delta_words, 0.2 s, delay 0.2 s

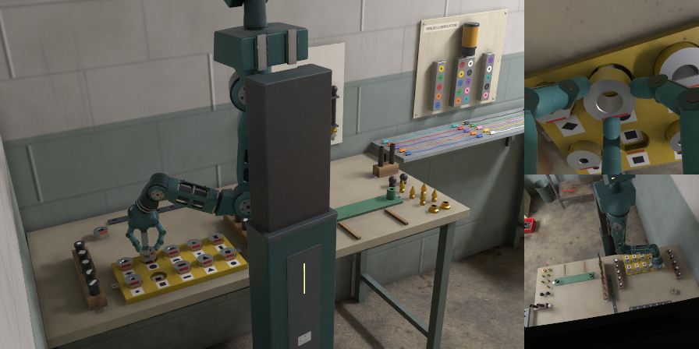R -392 934 1492, 0 100 0, 93 0 -37, 40, tips 0 -32 152, 24 14 151, -22 13 152. Base. Camera 990, -1 42 91, 100 3 0

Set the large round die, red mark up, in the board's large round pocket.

R down 13 ccw 1 close 15t500526489i471485484m529484483
